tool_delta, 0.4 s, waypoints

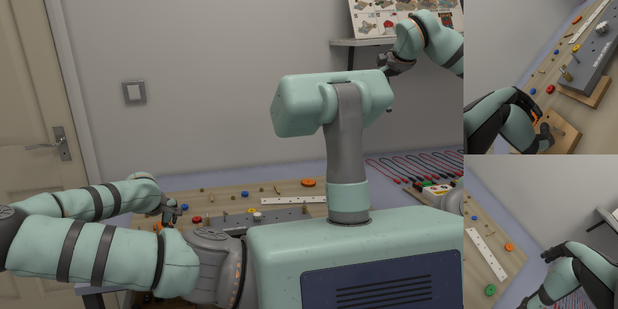R 375 193 819, 0 100 0, -14 0 99, 81, tips 13 -10 103, 18 89 104, 3 90 105. L -189 477 722, 2 100 9, -12 10 -99, 6, tips 15 -26 90, 15 -52 91, 5 -37 62. Base. Camera 1382, -2 36 93, 100 6 0

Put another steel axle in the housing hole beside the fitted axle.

R500501500500500500500 L496502508499499501501t500501500i500500500m500500500 B500500500
